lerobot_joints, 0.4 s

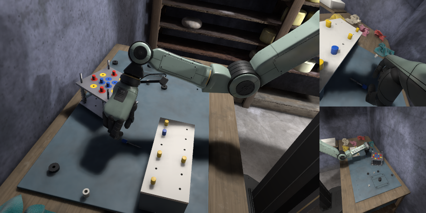R joints -7 34 70 34 -88 -64, 687 201 947, 0 0 -100, 26 96 0, 10, tips 22 35 128, 24 77 130, 8 52 90, -13 49 80. Torso joints 732. Base. Camera 547 664 1493, 5 -75 -66, -98 -17 12
{"j1.pos": -7.4, "j2.pos": 34.1, "j3.pos": 69.8, "j4.pos": 33.7, "j5.pos": -88.2, "j6.pos": -63.5, "grip.pos": 9, "thumb_x.pos": 21.9, "thumb_y.pos": 35.3, "thumb_z.pos": 128.5, "index_x.pos": 23.6, "index_y.pos": 77.4, "index_z.pos": 130.1, "middle_x.pos": 8.1, "middle_y.pos": 52.4, "middle_z.pos": 89.5, "ring_x.pos": -13.3, "ring_y.pos": 48.5, "ring_z.pos": 79.5, "t1.pos": 732.4, "forward.pos": 0.0, "left.pos": 0.0, "turn_left.pos": 0.0}

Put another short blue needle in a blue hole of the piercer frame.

{"j1.pos": -7.1, "j2.pos": 34.4, "j3.pos": 64.2, "j4.pos": 34.6, "j5.pos": -84.8, "j6.pos": -68.1, "grip.pos": 9, "thumb_x.pos": 22.0, "thumb_y.pos": 34.5, "thumb_z.pos": 128.6, "index_x.pos": 23.6, "index_y.pos": 78.4, "index_z.pos": 130.1, "middle_x.pos": 7.4, "middle_y.pos": 52.4, "middle_z.pos": 89.2, "ring_x.pos": -13.3, "ring_y.pos": 48.5, "ring_z.pos": 79.1, "t1.pos": 732.4, "forward.pos": 0.0, "left.pos": 0.0, "turn_left.pos": 0.0}
